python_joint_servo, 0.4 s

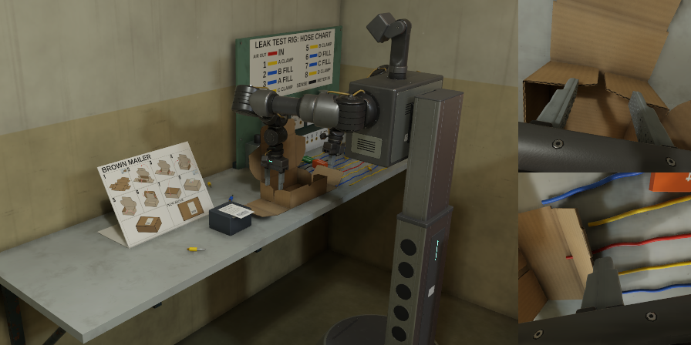R joints 89 40 -120 104 -50 -3 -29, 478 -256 855, 0 20 -98, 0 -98 -20, 0. L joints 92 18 -116 104 -64 -5 84, 477 142 887, 2 0 -100, 100 0 2, 60. Torso joints 790. Base. Camera -913 1779 1721, 63 -70 -34, -74 -67 1
right.servo_j([1.545, 0.700, -2.089, 1.814, -0.880, -0.048, -0.501])
right.gripper.move(0.000)
left.servo_j([1.603, 0.312, -2.033, 1.808, -1.124, -0.085, 1.470])
left.gripper.move(0.060)
torso.move(0.790)
base.move(0.000, 0.000, 0.000)

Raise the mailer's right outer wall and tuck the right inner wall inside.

right.servo_j([1.485, 0.763, -2.004, 1.887, -0.712, -0.096, -0.538])
right.gripper.move(0.001)
left.servo_j([1.581, 0.307, -2.043, 1.769, -1.110, -0.077, 1.441])
left.gripper.move(0.062)
torso.move(0.789)
base.move(0.000, 0.000, 0.001)
